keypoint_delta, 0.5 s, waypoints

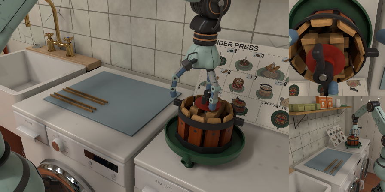R 157 320 626, 0 100 -1, -40 0 92, 115, tips 0 -67 147, 58 34 147, -58 25 147. Base. Camera 523, 1 46 89, 100 -1 0

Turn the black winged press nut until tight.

R504500503496501517505501481t500512499i491495499m511502499 B500500500
